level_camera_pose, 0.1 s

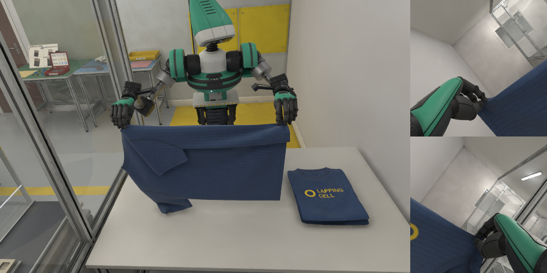R -361 518 950, -4 77 -64, -7 -64 -77, 0, tips 15 46 121, 16 60 125, 4 57 125, -12 52 121, -28 54 109. L 246 523 897, -4 77 -64, 6 64 77, 0, tips 17 -49 121, 29 -53 125, 4 -55 126, -12 -48 122, -27 -50 110. Base. Camera 977, -4 53 85, 100 8 0
R410630488496577436493436423000t500500500i500500500m500500500r500500500l500500500 L562631474496577436506564577000t500500500i500500500m500500500r500500500l500500500 B500500500

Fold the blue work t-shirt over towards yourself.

R410635493497578438492438422000t504526485i503479491m500491495 L562636480496579438506562578000t503475485i490517492m501511494
